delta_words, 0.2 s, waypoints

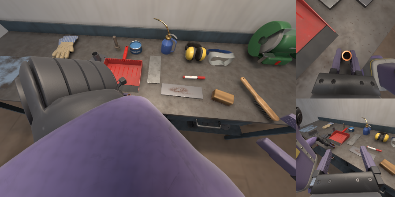R 232 181 24, -53 12 84, 85 -2 53, 68. L -98 474 245, 63 69 36, 50 0 -87, 20. Camera 507, 0 89 45, 100 0 0

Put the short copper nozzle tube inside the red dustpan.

R right 0 tipaway 0 L left 1 up 7 away 3 ccw 1 close 20
